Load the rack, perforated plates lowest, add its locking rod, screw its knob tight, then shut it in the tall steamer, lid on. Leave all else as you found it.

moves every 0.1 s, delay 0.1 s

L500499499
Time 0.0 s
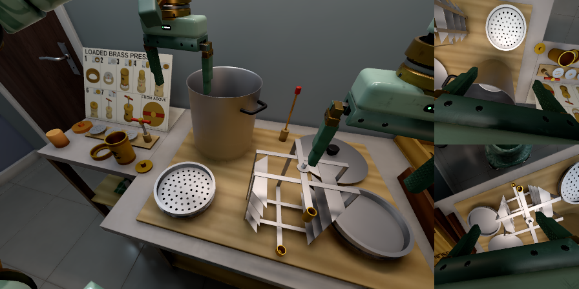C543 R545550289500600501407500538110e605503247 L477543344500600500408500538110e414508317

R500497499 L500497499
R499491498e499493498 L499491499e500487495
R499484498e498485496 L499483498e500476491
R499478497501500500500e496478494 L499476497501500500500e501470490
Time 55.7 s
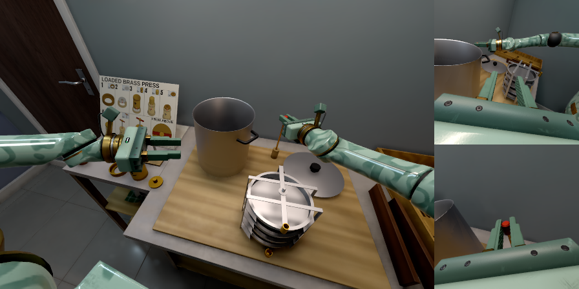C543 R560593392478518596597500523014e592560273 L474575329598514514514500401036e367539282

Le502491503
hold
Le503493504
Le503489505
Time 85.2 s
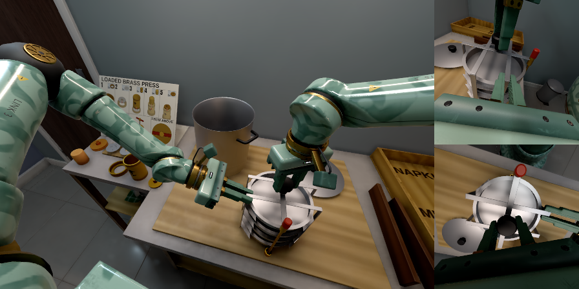C543 R537592312500600500401500487036e590511269 L518599308592534479478500402009e417529327

R500500500500555500500
R500500500500554500500
R500500500500555499500
R500500499500556499500
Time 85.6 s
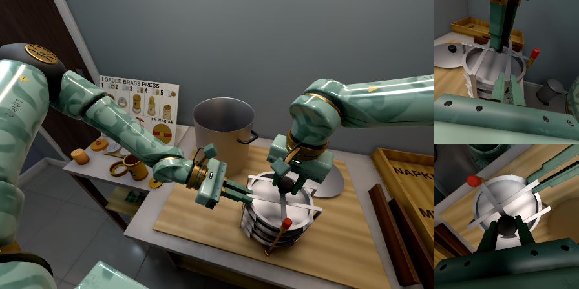C543 R537592312500600500424500564036e590511269 L519599308592534479478500402009e418529327

R501500499500555499500
R501500499500555499500
R501500499500554499500e497497500
R501500499499554499500
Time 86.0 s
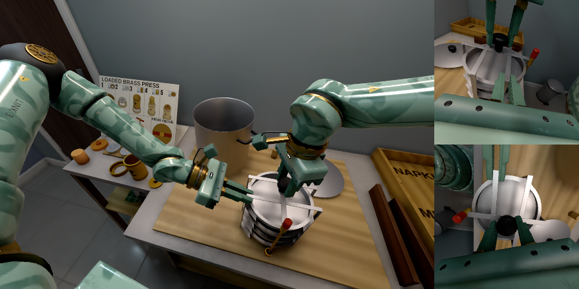C543 R537592312499600501496499600036e591511269 L519599308592534479478500402009e418529327

R501500499499555499500
R501500498499555499500
R501500498499555499500
R500500498499556499500
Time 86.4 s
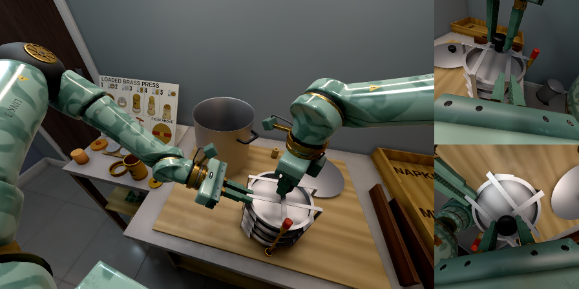C543 R537592312499600501571500570036e590510269 L519599308592534479478500403009e418529327

R500500498499556499500
R500500498499556499500
R500500498499555499500e497498501
R500500498499554500500
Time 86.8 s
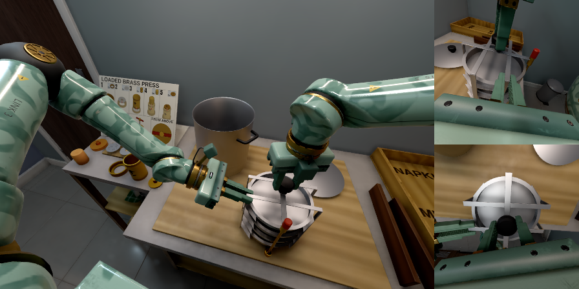C543 R537592312500600501600500494036e590510269 L518599308592534479478500403009e418529327

R499500498499554500500
R499500498499555500500
R499500498499556500500e498498500
R499500498499556500500
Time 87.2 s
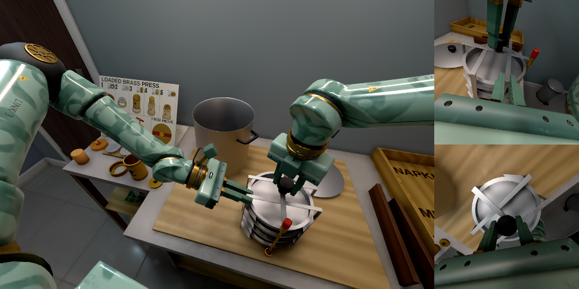C543 R537592312500600501563501423036e590510269 L518599308592534479478500403009e418529327

R499500498499555500500
R499500498499555500500
R499500499499555500500
R499500499499555500500
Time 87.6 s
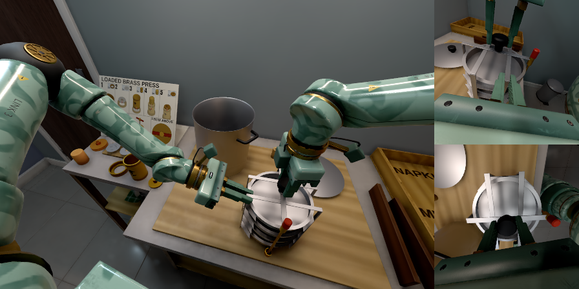C543 R537592312500600501485501401036e589509269 L518599308592534479478500403009e418529327

R499500499499552500500e497498501
R499500499499532500500
R499500499499511500500
hold
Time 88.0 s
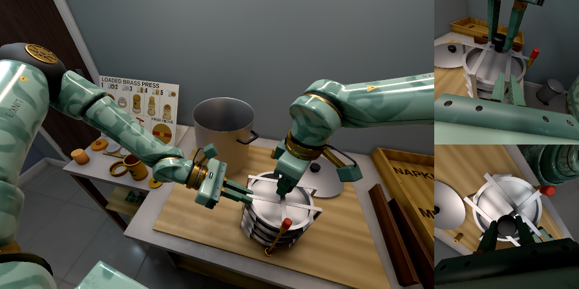C543 R537593312500600500432500426036e589509269 L518599308592534479478500402009e418529327

hold
R499500499499502500512
R499500499499499500500
R499500500500478501500
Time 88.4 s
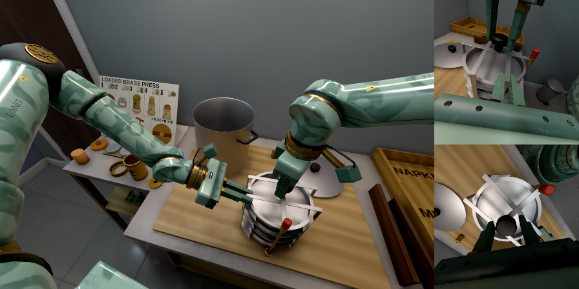C543 R537593312500600500431500428048e589509269 L518599308592534479478500402009e418529327

R500500500500456501500
R501500500500447500500
R500500500500445500500
R500500500500446500500
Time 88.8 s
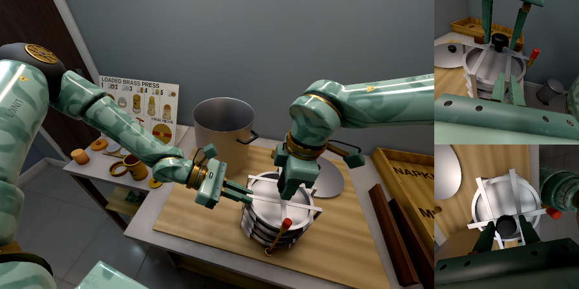C543 R537593312500600500488500401048e589510269 L518599308592534479478500402009e418529327

R500499500500445500500
R500499500500445500500
R500500500500445500500
R500500500500445501500
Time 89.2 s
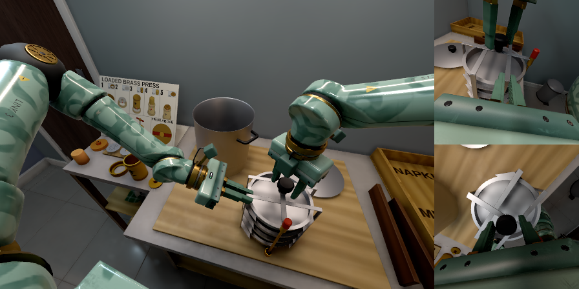C543 R537593312500600500566500424048e589510269 L519599308592534479478500402009e418529327

R500499499500445501500
R500499499500446500500
R500500500500446500500
R500500500500445500500
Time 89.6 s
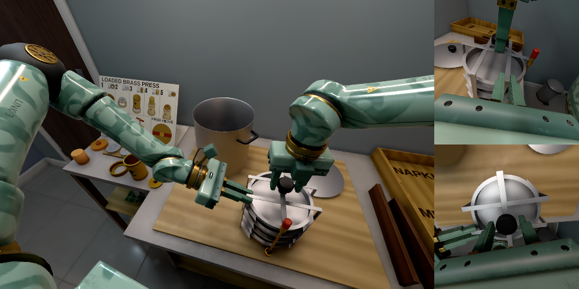C543 R537593312500600500600500497048e590511269 L518599308592534479478500402009e418529327

R500500500500445500500
R500500500500446501500
R500500500499445501500
R500499500500445500500
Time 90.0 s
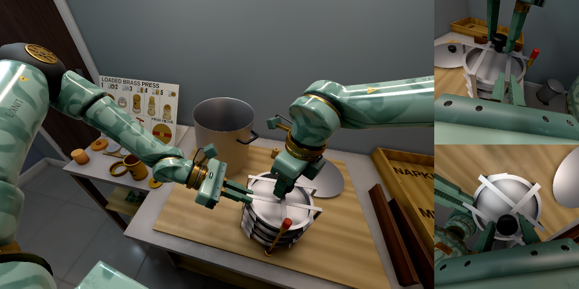C543 R537593312500600500569500572048e590511269 L519599308592534479478500402009e418529327

R500500500500446500500e498498500
R500500499500445500500
R500500500500444501500
R500499500500446501500
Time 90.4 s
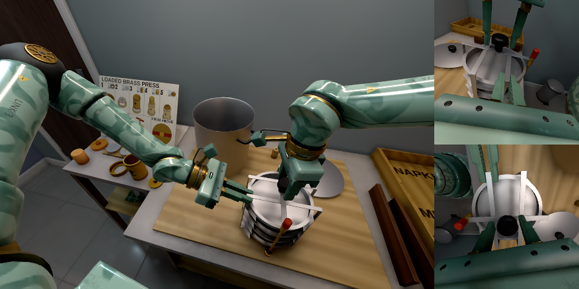C543 R537593311500600500492500600048e590511269 L519599308592534479478500402009e418529327

R500499500500446500500
R500500500500446500500
R500500500499446500500
R500500499499445500500
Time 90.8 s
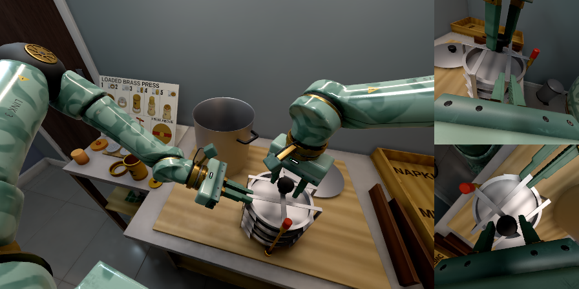C543 R537593312500600500415500553048e590511269 L518599308592534479478500402009e418529327

R500500499500445501500
R500499500500444501500
R500499500500449500460
R500500500500467500460
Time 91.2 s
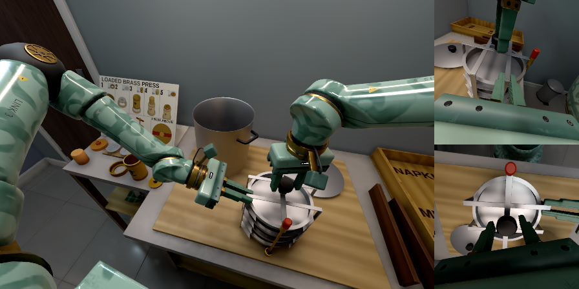C543 R537592312500600500401500484042e590511269 L518599308592534479478500402009e418529327

R500500499500490500490
R499500499500519499490e496497501
R499500499500543499490
R500500499500553499500
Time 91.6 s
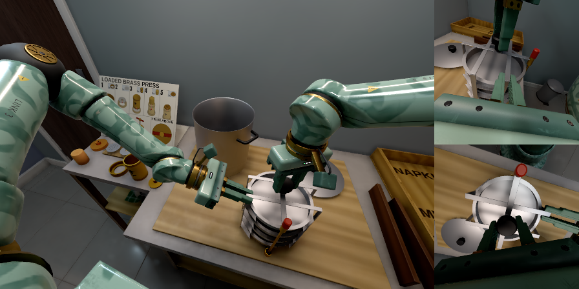C543 R537593312500600500401500486036e590511269 L518599308592534479478500402009e417529327

R500500499500556499500
R500500499500557499500
R500500499500554499500
R500500499500555499500e496497501
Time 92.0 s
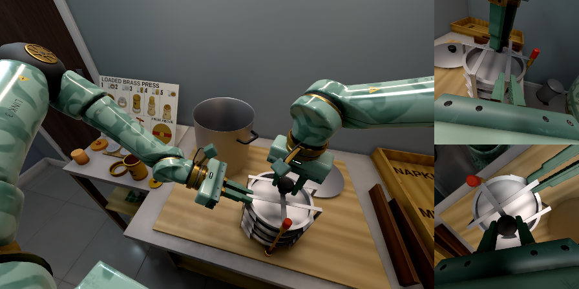C543 R537593312499600500423499564036e591511269 L518599308592534479478500403009e418529327

R500500499499556499500
R500500499499555499500
R500500499499555499500
R501500499499555499500
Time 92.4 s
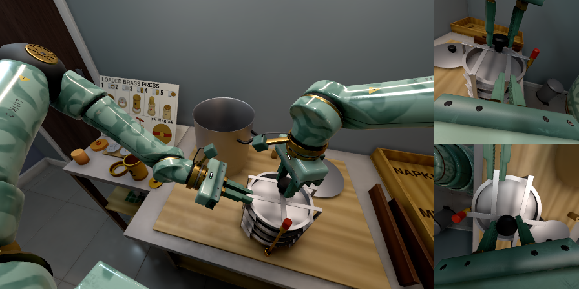C543 R537593312499600501495499600036e590511269 L518599308592534479478500403009e418529327

R501500499499556499500
R500500499499556499500
R500500498499555499500e496498501
R500500498499555499500
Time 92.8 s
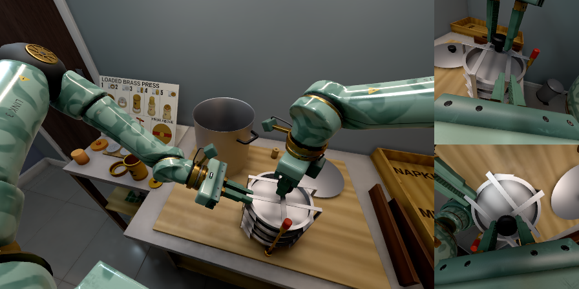C543 R537593312500600501571499570036e590511269 L518599308592534479478500403009e418529327

R500500498499555500500
R500500498499555500500
R500500498499555500500
R500500498499556500500e497498501
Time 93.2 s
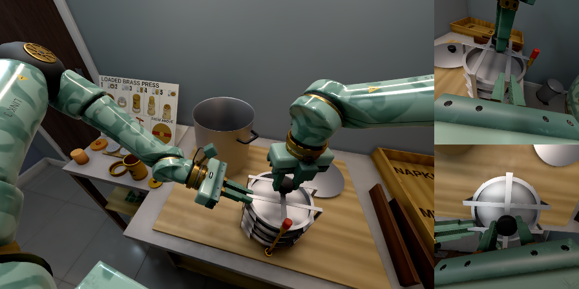C543 R537592312500600501600500495036e590510269 L518599308592534479478500403009e418529327

R500500498499555500500
R499500498499555500500
R499500498499554500500
R499500499499555500500
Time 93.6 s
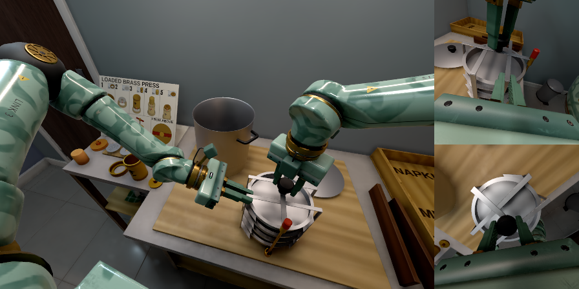C543 R537593312501600501563500422036e589510269 L518599308592534479478500403009e418529327

R499500499499555500500
R499500499500555500500
R499500499500555500500e500498499
R499500499500555500500
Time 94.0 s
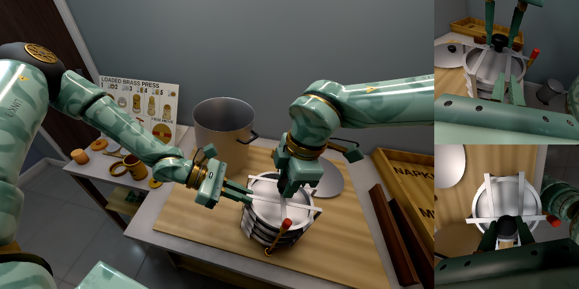C543 R537593312500600500485500401036e589510269 L518599308592534479478500403009e418529327

R499500499500551500500
R499500500500532500500
hold
R499500500500502500500
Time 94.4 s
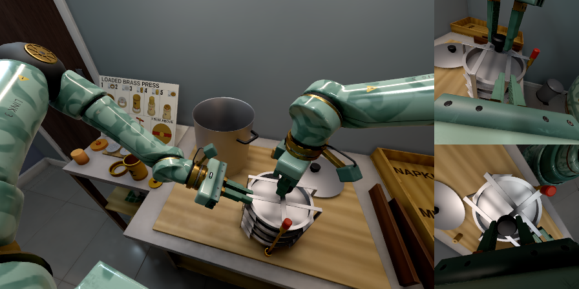C543 R537593312500600500432500427036e589510269 L518599308592534479478500403009e418529327

hold
hold
R499500500500501500512
R499500500500498500500
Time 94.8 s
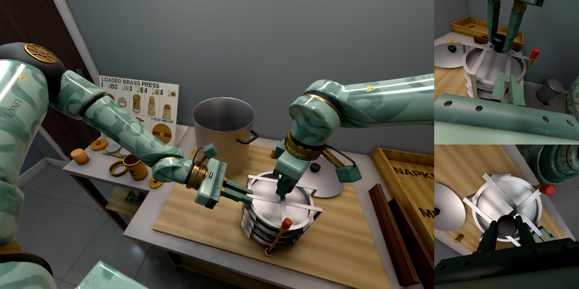C543 R537593312500600500431500427036e589510269 L518599308592534479478500403009e418529327

R499500500500478500500
R500500500500457500500
R501500500500447501500
R501500500500446501500
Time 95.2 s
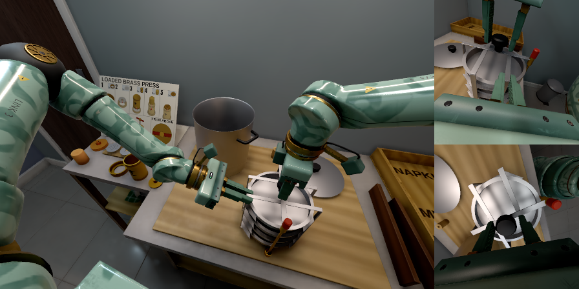C543 R537593312500600500468500405048e589510269 L518599308592534479478500403009e418529327

R500499500500445500500
R500499499500444500500
R500500500500445500500
R500500500500446500500
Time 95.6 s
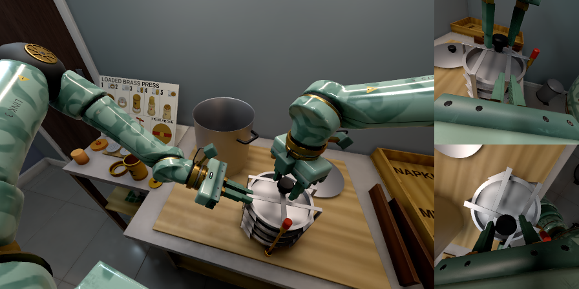C543 R537593311500600500549500413048e590511269 L519599308592534479478500402009e418529327

R500500500500445501500e499497499
R500500500500445501500
R500499500500446500500
R500499499500446500500
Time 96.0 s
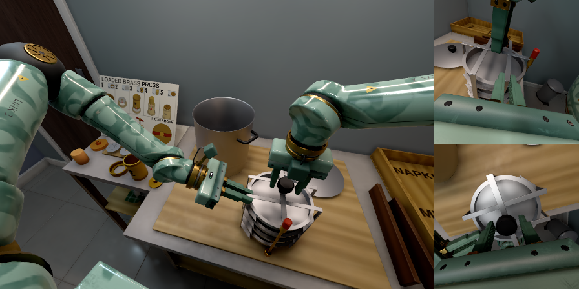C543 R537593312500600500597500477048e589510269 L518599308592534479478500402009e418529327

R500500500500445500500
R500500500500445501500
R500500500500444501500
R500499500500444500500
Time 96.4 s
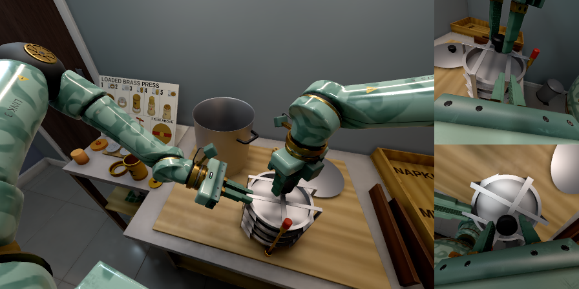C543 R537593312500600500583500556048e590510269 L518599308592534479478500402009e418529327

R500499500500445500500
R500500500500446501500
R500500499500445501500
R500500499500445500500
